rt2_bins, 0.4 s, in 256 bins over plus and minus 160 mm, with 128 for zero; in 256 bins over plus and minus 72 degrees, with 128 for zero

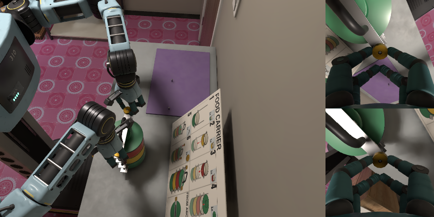R 437 -169 198, 1 0 -100, 72 -69 0, 22, tips 18 -18 130, 19 20 130, -19 7 126, -19 -6 126. L 463 17 198, 0 0 -100, -81 59 0, 22, tips 18 20 130, 19 -19 130, -19 -6 127, -19 6 127. Base. Camera 617 -453 916, -5 55 -83, 100 9 0

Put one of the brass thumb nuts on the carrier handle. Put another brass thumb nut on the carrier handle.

0 132 125 130 128 128 166 192 128 125 128 128 130 128 128 130 128 128 126 128 123 130 130 128 127 162 191 128 130 128 128 126 128 128 126 128 128 130 128 128 128 128
